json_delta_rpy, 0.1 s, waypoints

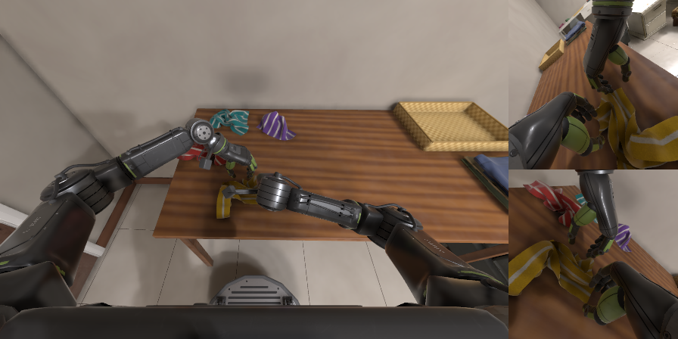R 403 -28 808, -2 0 -100, 100 -1 -2, 31, tips 15 24 124, 21 70 125, 4 70 125, -13 71 122, -28 73 110. L 487 47 821, -1 0 -100, -8 100 0, 37, tips 14 -21 125, 21 -73 125, 4 -73 126, -13 -73 122, -27 -76 109. Base. Head 0 52. Camera 98 0 1351, 62 0 -79, 0 -100 0

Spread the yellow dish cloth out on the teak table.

{"right": {"position": {"x": 4.8, "y": -1.3, "z": -21.0}, "grip": 0.33, "thumb": {"thumb_x": 0.1, "thumb_y": -0.3, "thumb_z": 0.1}, "index": {"index_x": -0.7, "index_y": 0.2, "index_z": 0.2}, "middle": {"middle_x": 0.0, "middle_y": -0.1, "middle_z": 0.0}, "little": {"little_x": 0.1, "little_y": -0.1, "little_z": 0.0}}, "left": {"position": {"x": 1.8, "y": -2.6, "z": -29.3}, "grip": 0.38, "thumb": {"thumb_x": 0.1, "thumb_y": 0.3, "thumb_z": 0.0}, "index": {"index_x": -0.1, "index_y": 0.2, "index_z": 0.3}, "middle": {"middle_x": 0.0, "middle_y": -0.2, "middle_z": 0.1}, "ring": {"ring_x": 0.0, "ring_y": 0.1, "ring_z": 0.0}, "little": {"little_x": 0.1, "little_y": 0.2, "little_z": 0.0}}, "base": {"forward": 0.0, "left": 0.4, "turn_left": 0.0}, "head": {"pan": 0.1, "tilt": -0.1}}
